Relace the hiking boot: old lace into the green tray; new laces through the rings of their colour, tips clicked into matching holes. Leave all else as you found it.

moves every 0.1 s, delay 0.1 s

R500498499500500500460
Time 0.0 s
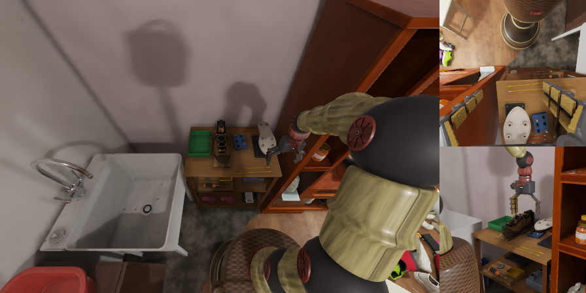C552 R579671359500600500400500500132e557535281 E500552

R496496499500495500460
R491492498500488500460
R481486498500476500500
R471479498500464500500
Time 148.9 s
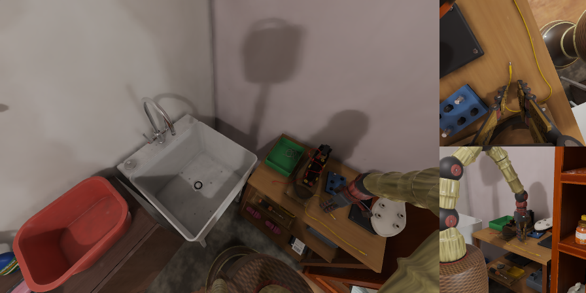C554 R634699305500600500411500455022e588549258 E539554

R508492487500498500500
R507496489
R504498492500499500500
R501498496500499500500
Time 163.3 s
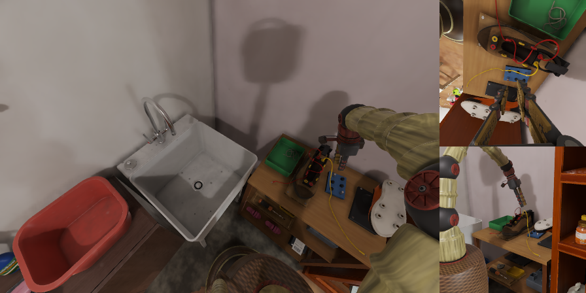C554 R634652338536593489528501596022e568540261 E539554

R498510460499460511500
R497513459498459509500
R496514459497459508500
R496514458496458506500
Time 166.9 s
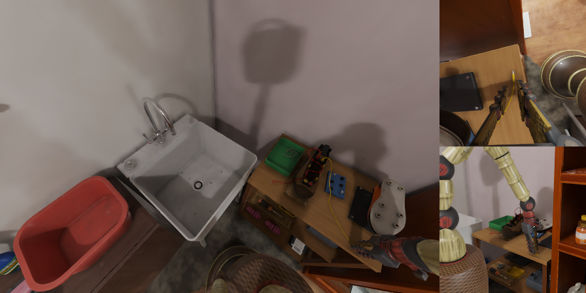C553 R650699263513599511426517435022e589543233 E539554

R499507498500501500500
R499504499
R499502500
hold
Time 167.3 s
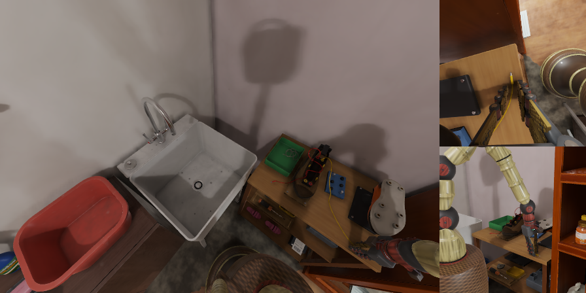C553 R650703263513599511425517436022e591545234 E539554

hold
R499502500
R499503500
R499503500501500500478
hold
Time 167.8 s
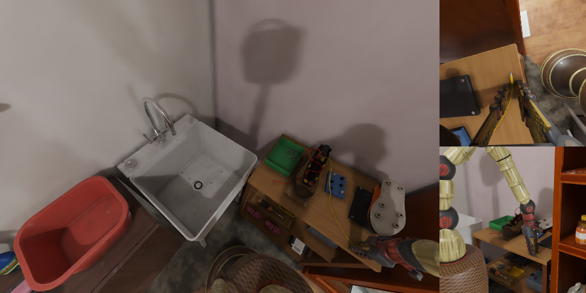C553 R651703263513599511425517436022e592545235 E539554

hold
hold
hold
hold
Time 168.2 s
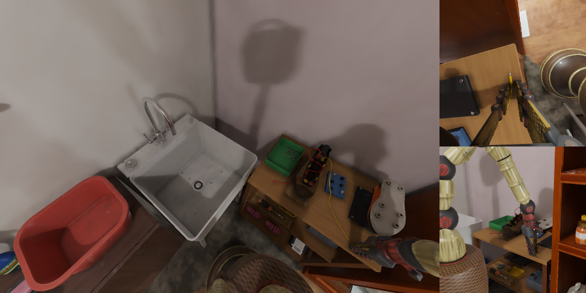C553 R651703263512599511425516436013e592545235 E539554

hold
hold
hold
hold
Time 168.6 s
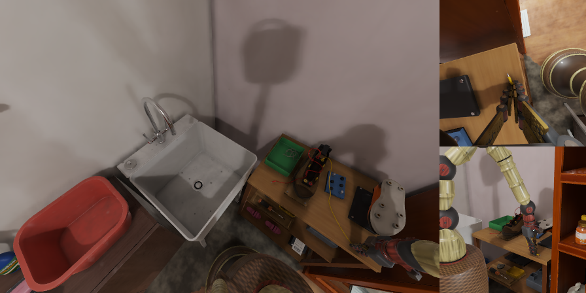C553 R650704263513599511425517436001e592546234 E539554

hold
hold
R497494500
R495488501
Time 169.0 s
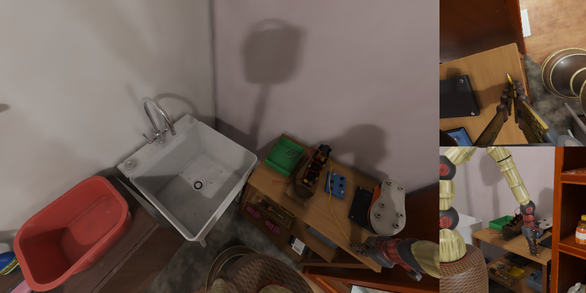C553 R650703263513598512425517436001e592546234 E539554

R492478505499502500500
R488471510498505502500
R484464518496511505500
R480463526495518508500
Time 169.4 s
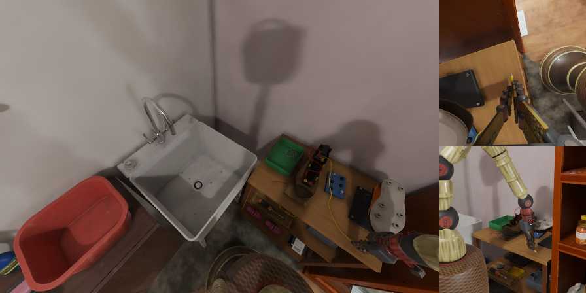C553 R647696265512599510423516439001e585541234 E539554

R482462533495526509500
R486465538496533509500
R492468542498540507500
R497472544500546504500
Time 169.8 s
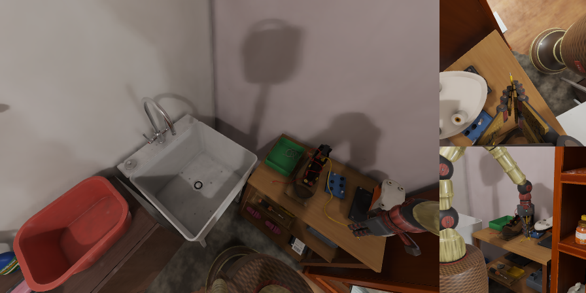C553 R640680280502600500403502475001e579537237 E539554

R501473544501549502500
R503474545501551501500
R504476545501551500500
R507479544501551500500
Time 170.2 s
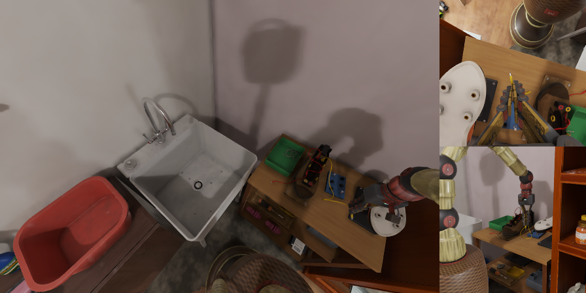C553 R641669298500600499410500544001e578537243 E539554

R512484541501551500500
R517489539501551501500
R520493538501550500500
R521495537501550500500
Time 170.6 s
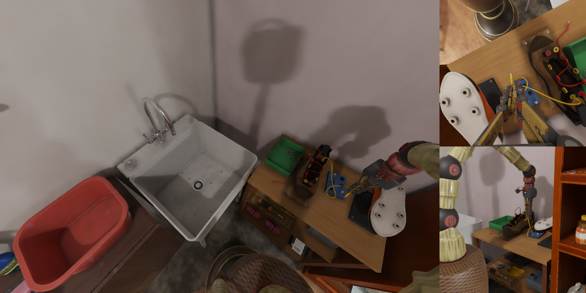C553 R646664313500600499454500589001e582540251 E539554

R516499535501550502500
R509503533502549505500
R499509530503546508500
R492513526505542510500
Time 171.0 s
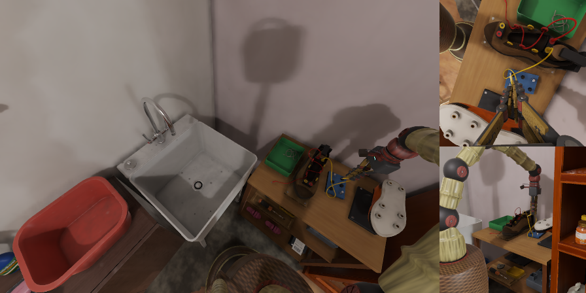C554 R652665330495600501531500595001e590547260 E539554

R487513520506536508500
R485510514505529505500
R486505509503519502500
R490503504502511501500
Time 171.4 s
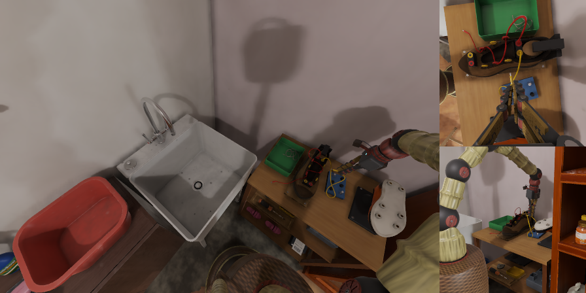C554 R647670338488599512571500570001e592550264 E539554

R496501501
hold
R500498499500500500500
hold
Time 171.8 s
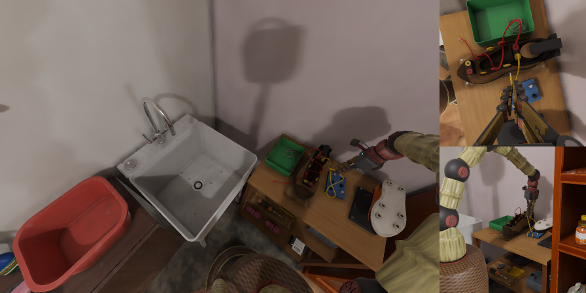C554 R646671339488598513575500566001e591550264 E539554

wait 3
R500499498
R500498497
hold
hold
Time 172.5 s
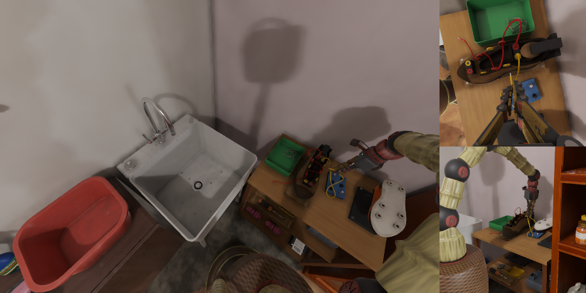C554 R645671339488598513576500566001e591550263 E539554

R500499499
hold
R499498499
R498498499501500501500
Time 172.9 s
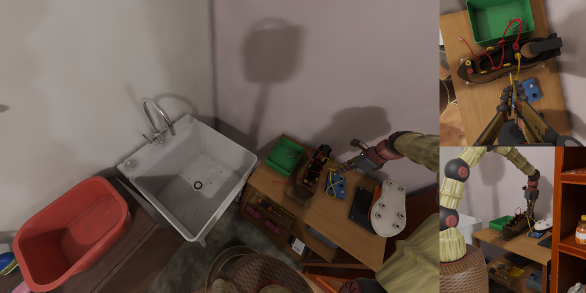C554 R646671339488598513576500566001e591550263 E539554

R497497500502500501500
R496498500502500502500
R495497500502500502500
R495498500502500502500
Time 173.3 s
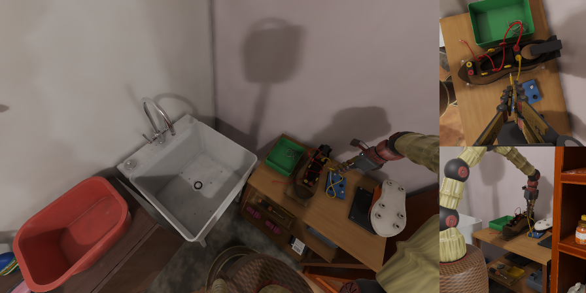C554 R644671340487598515575500566001e591550263 E539554

R496498501502500501500
R496499502501500501500
R495499502501500501500
R495500502
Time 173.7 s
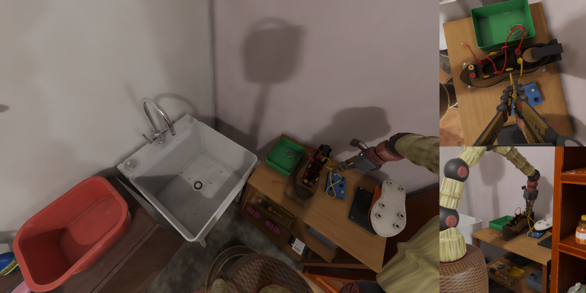C554 R643671340485597517575500566001e591549263 E539554

R496500502
R496500503
R496500503
R496500502
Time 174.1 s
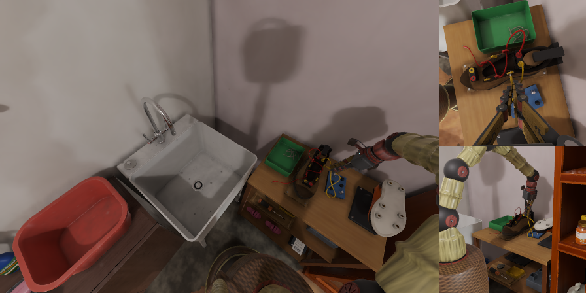C554 R641671342484597517576500566001e590550263 E539554

R496500502
R496499502
R497500501502500502500
R499500500505500504500
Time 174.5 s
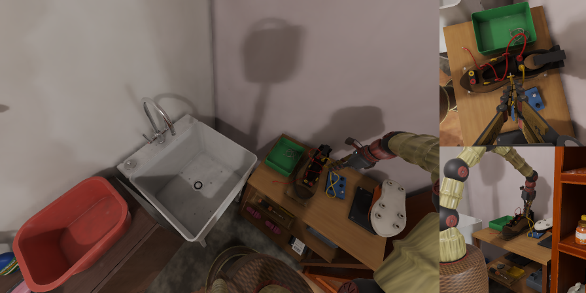C554 R639672343484597517575500566001e590550264 E539554

R500501498508500506500
R501500498509500508500
R501501497509500508500
R501501498509500508500
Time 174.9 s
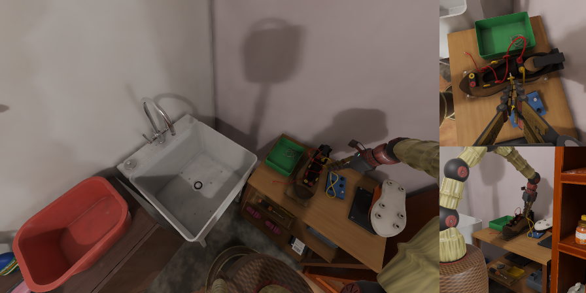C554 R639672343479595525575500566001e593551262 E539554

R500501498509500508500
R500500498509500508500
R500500498509500508500
R499499499510500508500
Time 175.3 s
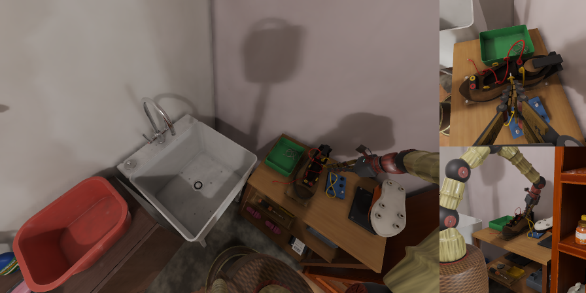C554 R639674343467587538575500566001e597553260 E539554

R499500499510500508500
R499500499509500508500
R499501499509500508500
R499500500509500507500
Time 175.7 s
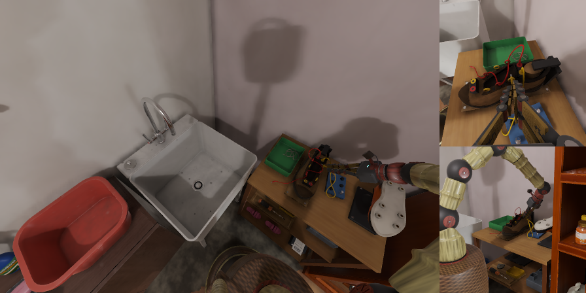C554 R639674343457576548575500566001e603557259 E539554

R499500499509500507500
R498500499509500508500
R498501499509500508500
R498500500509500508500
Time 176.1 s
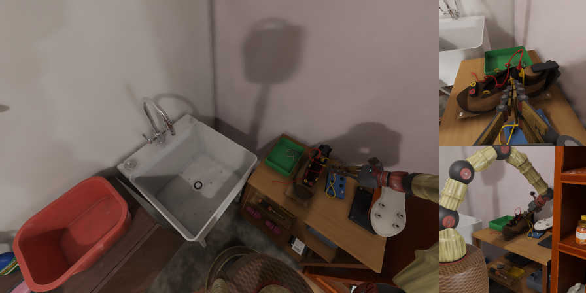C554 R639675343450565557575500566001e608561258 E539554

R498499501508500507500
R498499501507500506500
R497498501505500504500
R496498501
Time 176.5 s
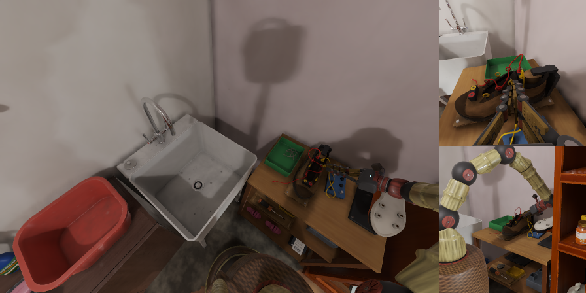C554 R638675344444552564575500566001e613566258 E539554

R497497501501500501500
hold
hold
hold
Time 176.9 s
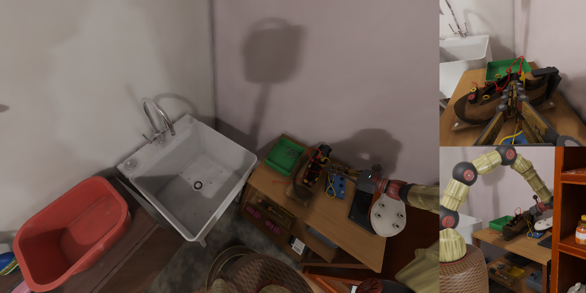C554 R637675344443550565575500566001e614567258 E539554

hold
hold
R498498500
hold
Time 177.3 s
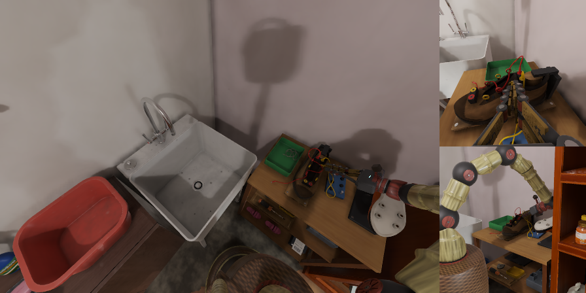C554 R637675344443550565575500566001e614567258 E539554

hold
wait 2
R498498500500500500517
hold
hold
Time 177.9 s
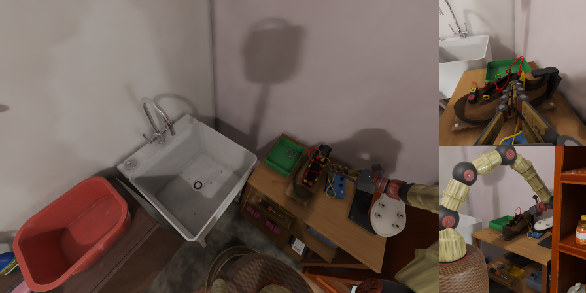C554 R637675345443550565575500566000e613567259 E539554

hold
hold
hold
hold
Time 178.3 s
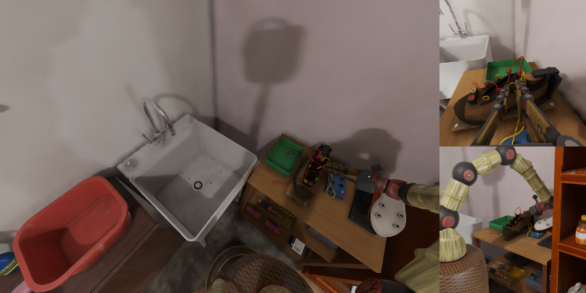C554 R637675345443550565575500566017e613567259 E539554

hold
R500498499
R501496498
R502492496500500499500
R503487494499500498503
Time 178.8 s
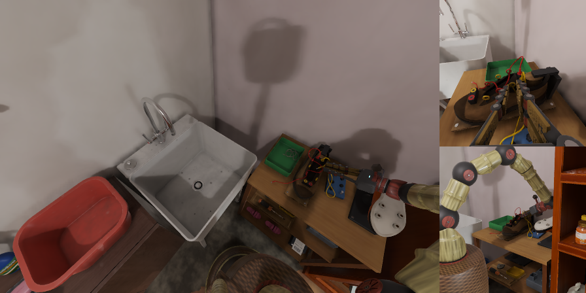C554 R637675345443550565575500566017e613567258 E539554

R503484494497501496500
R500485496494501492500
R497487500490501487500
R493490503488501483500
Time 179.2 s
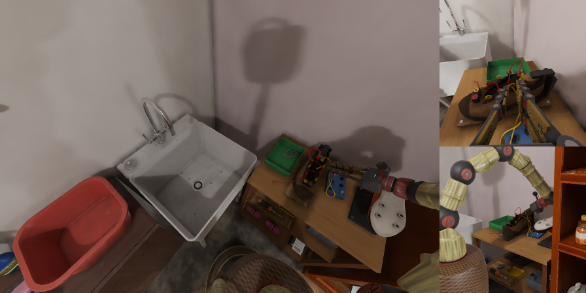C554 R638670343446554564576499565017e609561256 E539554

R492491504487501480500
R491492504487501478500
R492491504487501477500
R491493504488500476500
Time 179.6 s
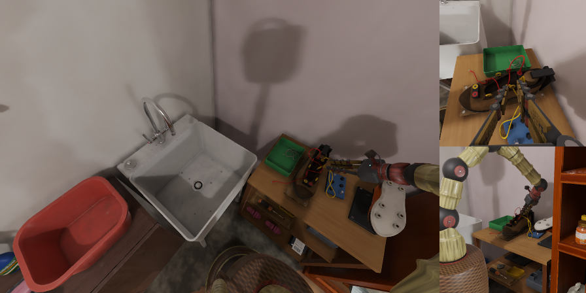C554 R636667344466578552575490565020e595550255 E539554

R492493504489499476500
R491495504490499476500
R490497505492499476500
R488502505494499476500
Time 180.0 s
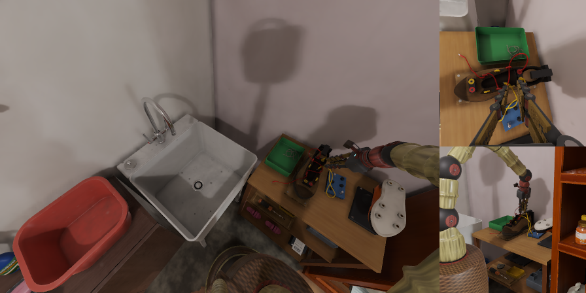C554 R633665346495592538569476568020e580541254 E539554

R488504505496500478500
R490505504498500483500
R493503503499500489500
R497501501500500495500
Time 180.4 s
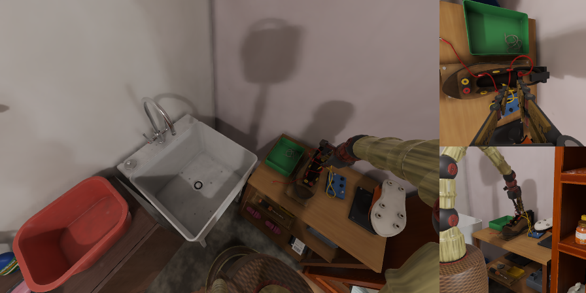C554 R629666349523592533559460570020e570539255 E539554

hold
hold
hold
R500499498
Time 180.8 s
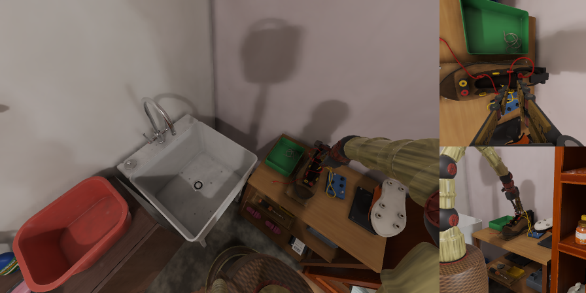C554 R628667349527591533557458570020e569539255 E539554

hold
R501499497
hold
R501499498
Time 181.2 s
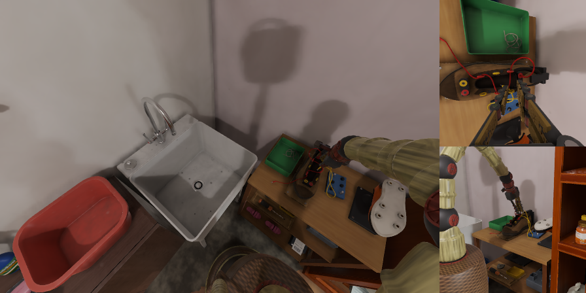C554 R628667349527591533557458570020e569539255 E539554

hold
hold
hold
hold
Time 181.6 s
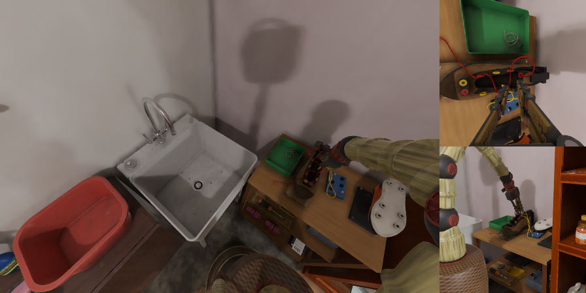C554 R628667349527591533557458570020e569539255 E539554

hold
hold
hold
hold
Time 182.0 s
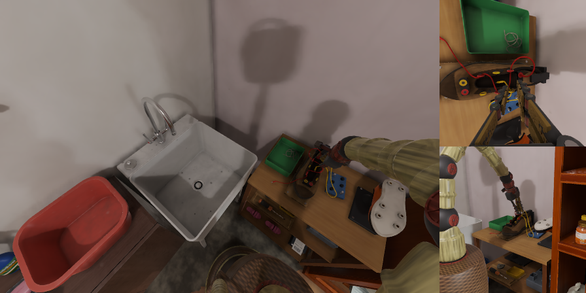C554 R628667349527591533557458570020e569539255 E539554

hold
hold
hold
hold
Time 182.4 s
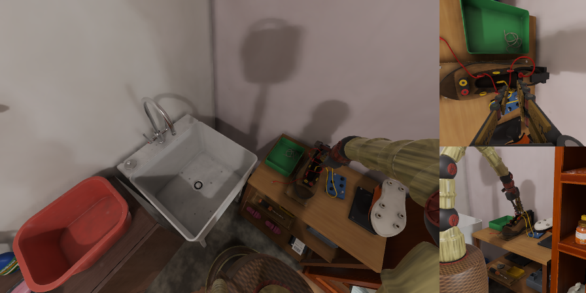C554 R628667349527591533557458570020e569539255 E539554

hold
hold
hold
hold
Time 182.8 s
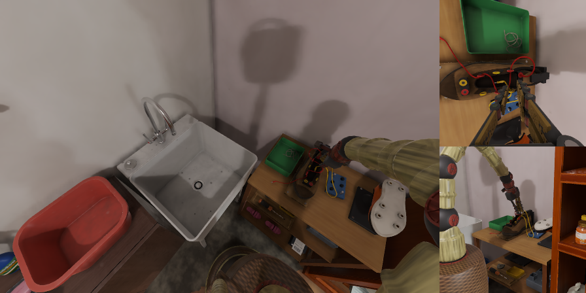C554 R628667349527591533557458570020e569539255 E539554

hold
hold
hold
hold
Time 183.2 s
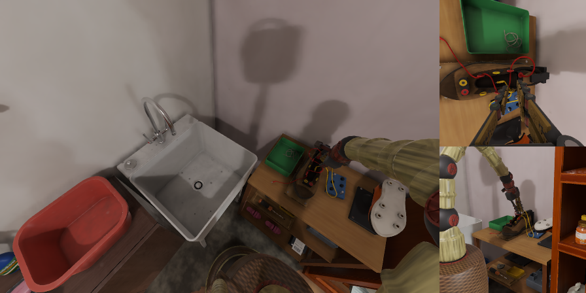C554 R628667349527591533557458570020e569539255 E539554

R500498501500500500479
R500498504
R499497508
R499497509
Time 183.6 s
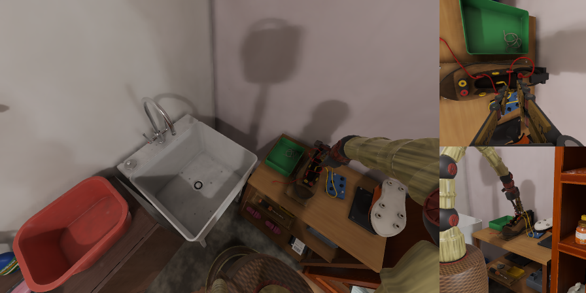C554 R628667350527591532557458571020e569539256 E539554

R501500507
R502504504
R502506502
R502506502
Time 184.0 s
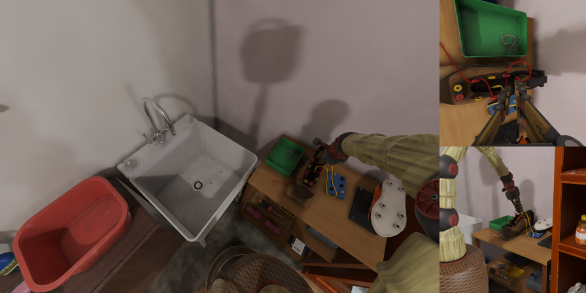C554 R628667353527591532557458571009e570540258 E539554

R502506501
R502506500
R501506499
R499505497
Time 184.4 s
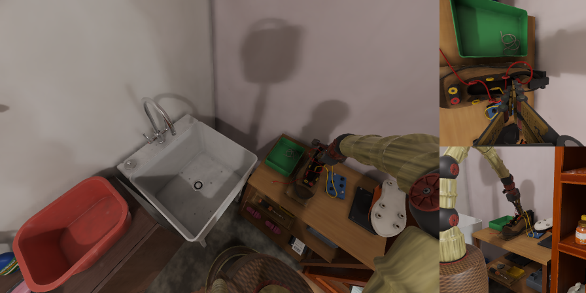C554 R629671354527591532557458571000e571542260 E539554

R497504495
R496503493
R496503493
R497501495500499500525
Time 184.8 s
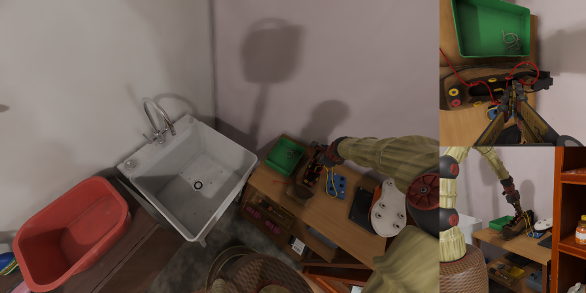C554 R628674353527591532557458570000e571542261 E539554

R498500497
hold
hold
hold
